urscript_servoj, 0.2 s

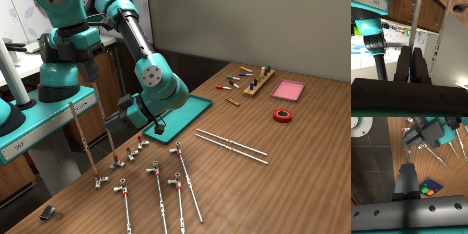R joints -28 24 107 -23 55 -54, 558 -93 297, 10 3 -99, 99 9 11, 0. L joints -20 62 68 34 95 53, 575 -84 147, -74 -51 -44, 56 -83 0, 7. Camera 1027 -472 533, -44 70 -55, 87 49 -8
servoj([-0.4828, 0.4159, 1.8688, -0.4094, 0.9529, -0.9393]) # right
rq_move(255) # right
servoj([-0.3534, 1.0767, 1.1810, 0.5985, 1.6508, 0.9215]) # left
rq_move(236) # left

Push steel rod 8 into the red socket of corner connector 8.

servoj([-0.4791, 0.4204, 1.8793, -0.4142, 0.9374, -0.9350]) # right
servoj([-0.3520, 1.0806, 1.1814, 0.5979, 1.6479, 0.9179]) # left
rq_move(255) # left
